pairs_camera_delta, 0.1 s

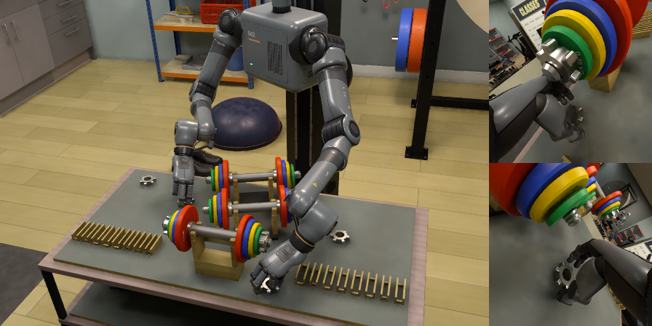R -196 113 1623, -17 87 46, 10 48 -87, 61, tips 17 9 124, 27 86 125, 6 85 124, -13 40 67. L 65 302 1287, -12 74 66, 82 -30 49, 61, tips 17 -8 124, 27 -85 125, 6 -85 125, -13 -40 67. Base. Camera 1727, -6 -85 -53

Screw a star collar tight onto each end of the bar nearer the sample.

R: position x=+0 y=+5 z=+3 rotation rx=-0.1 ry=+0.0 rz=+0.0 grip=+1 thumb thumb_x=+0 thumb_y=+0 thumb_z=+0 index index_x=+0 index_y=+0 index_z=+0 middle middle_x=+0 middle_y=-1 middle_z=+0 ring ring_x=+0 ring_y=+0 ring_z=+0 | L: position x=-1 y=+5 z=+4 rotation rx=+0.0 ry=+0.5 rz=+0.3 grip=+1 thumb thumb_x=+0 thumb_y=+0 thumb_z=+0 index index_x=+0 index_y=+0 index_z=+0 middle middle_x=+0 middle_y=+1 middle_z=+0 ring ring_x=+0 ring_y=+0 ring_z=+0 | base forward=+0 left=+0 turn_left=+0.0
